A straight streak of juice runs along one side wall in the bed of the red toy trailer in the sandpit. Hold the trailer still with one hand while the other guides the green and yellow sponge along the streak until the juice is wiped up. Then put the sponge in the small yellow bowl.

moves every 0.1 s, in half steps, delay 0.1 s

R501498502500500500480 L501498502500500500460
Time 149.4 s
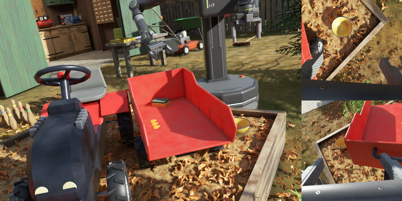C518 R510567658547549427413513453110e474486747 L609549579500600500600500505110e635520642

R499500485499504507500 L492498497501498506460
R496506460495508518500 L477494489499494516460
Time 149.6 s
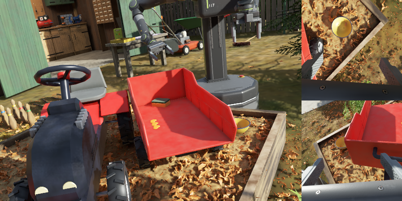C518 R510567658546550427412513454110e474486747 L608549579499600500600501505110e635520642

R494506454493510519500 L473494486500492518500
R493502466495512513500 L479496492502492513460
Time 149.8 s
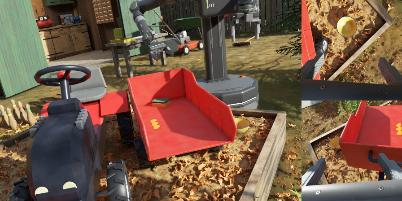C518 R509568653540551424410505456094e475490747 L605548577493600500599507507099e636519641

R493500475496510511500 L485496496500494509460
R493498477495510509500 L486494498500496509460
